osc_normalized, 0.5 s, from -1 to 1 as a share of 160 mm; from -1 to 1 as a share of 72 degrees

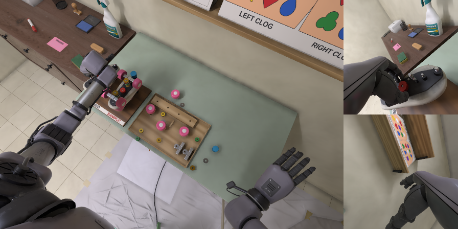R 444 -255 299, 75 -49 -44, 58 16 80, 96, tips 15 -12 123, 26 105 124, 5 106 125, -16 106 122, -40 102 103. L 425 613 138, 0 0 -100, -10 -99 0, 32, tips 15 -23 124, 23 -71 125, 5 -71 125, -11 -40 66, -27 -38 59. Base. Head 33 69. Camera 207 30 869, 30 20 -93, 54 -84 0

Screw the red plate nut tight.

[0.000, 0.000, 0.000, 0.000, 0.000, 0.000, -1.00, 0.000, 0.000, 0.000, 0.000, 0.000, 0.000, 0.000, 0.000, 0.000, 0.000, 0.000, 0.000, 0.000, 0.000, 0.000, 0.004, 0.008, 0.000, 0.000, 0.000, -0.078, 0.53, 0.001, -0.030, 0.000, -0.002, 0.031, 0.000, 0.000, 0.043, -0.001, 0.000, 0.000, 0.000, 0.000, 0.000, 0.000, 0.000, 0.000, 0.000, 0.000, 0.000]
